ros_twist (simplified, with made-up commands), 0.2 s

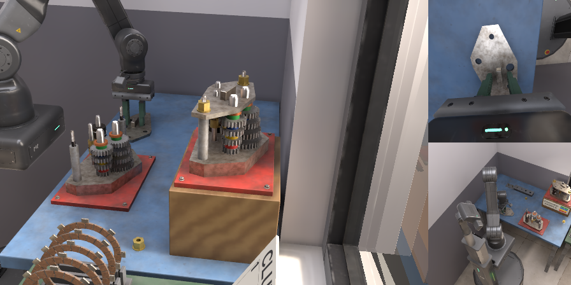R 383 117 22, 0 0 -100, -100 1 0, 32. Base. Camera 748 -1104 566, -10 90 -44, 99 12 3

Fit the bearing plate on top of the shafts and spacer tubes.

twist: {linear: {x: 0.000, y: 0.000, z: 0.000}, angular: {x: -0.01, y: 0.01, z: 0.00}}
gripper: {position: 0.000}
cmd_vel: {linear: {x: 0.000, y: 0.000}, angular: {z: 0.00}}
